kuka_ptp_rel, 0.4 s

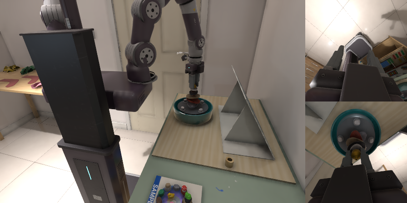R joints 45 15 26 118 0 20 80, 272 -398 1001, -1 0 -100, -83 56 1, 26. L joints 36 12 28 120 0 20 0, 295 356 1006, 0 0 -100, 58 -82 0, 66. Torso joints 794. Base. Camera -603 -441 1367, 84 27 -47, 28 -96 -6

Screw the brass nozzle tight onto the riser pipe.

R: PTP_REL {A1 0.02, A2 -0.02, A3 0.02, A4 0.07, A5 0.21, A6 0.04, A7 -0.12}
R: GRIP(41.9)
